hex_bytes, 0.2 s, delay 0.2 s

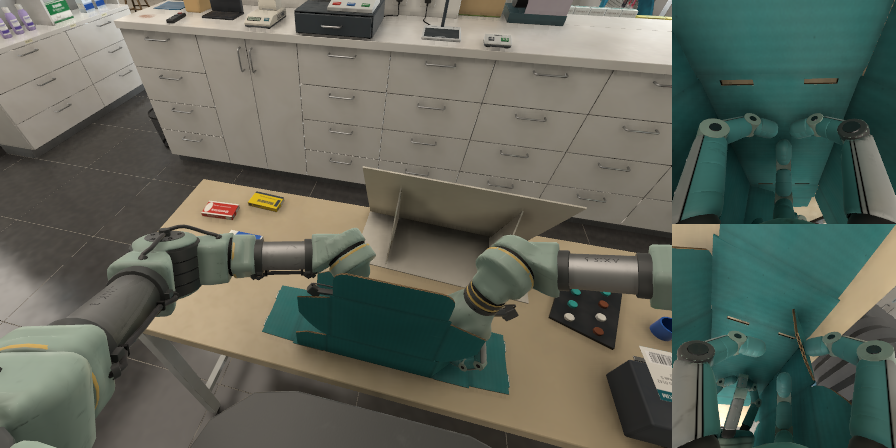R 198 621 275, -26 96 -10, -31 -18 -93, 45, tips 0 -30 132, 27 16 133, -26 15 133. L 56 665 340, 16 99 -5, -24 9 97, 16, tips 0 16 133, 14 -8 133, -13 -8 133. Base. Camera 669, 0 71 70, 100 0 0

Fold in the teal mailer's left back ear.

7497D380981A8466DEB4F800800800800800800800800800800800800800800800C608008008007F3807800800800800800800800
